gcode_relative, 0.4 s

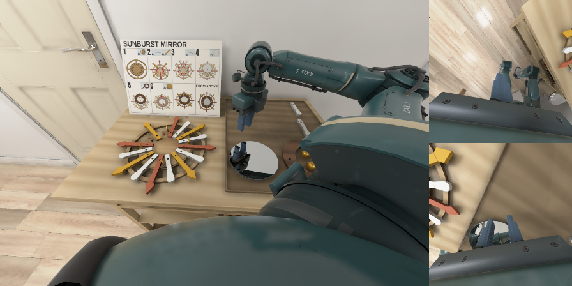R 344 -372 874, 1 1 -100, 4 -100 -1, 28. L 328 247 975, -2 -1 -100, -3 -100 1, 0. Base. Head -37 46. Camera 94 -49 1189, 56 -42 -72, -61 -80 0

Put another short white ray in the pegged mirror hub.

T1 G91 G1 X-49.7 Y-105.9 Z0.4 A-0.4 B0.2 C-22.7 S27.7
T2 G91 G1 X0.0 Y0.0 Z0.0 A0.0 B0.0 C0.0 S0.4
